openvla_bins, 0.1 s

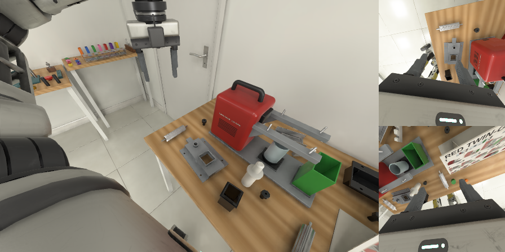R 432 83 162, 0 70 71, 48 62 -61, 82. L -82 -150 367, 0 71 71, 95 -23 22, 70. Base. Head 31 45. Camera 511, 0 -71 -71

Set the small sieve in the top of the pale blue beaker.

128 128 128 128 128 128 190 128 128 128 128 128 128 162 131 128 138 128 128
